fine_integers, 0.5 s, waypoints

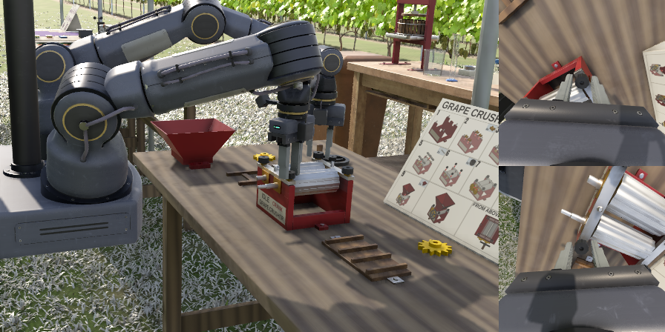R 508 -68 132, 0 0 -100, 87 49 0, 33. L 656 68 131, 0 1 -100, 83 -56 -1, 33. Base. Camera -107 -1262 519, 38 88 -27, 92 -39 4
50822,-6798,13213,-15868,-27106,45,3305,65554,6838,13134,-27672,-14738,-10,3325,0,0,0

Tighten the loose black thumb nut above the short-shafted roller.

50832,-6819,13249,916,-31387,64,3305,65592,6868,13109,-15326,-27362,-62,3324,4,9,3
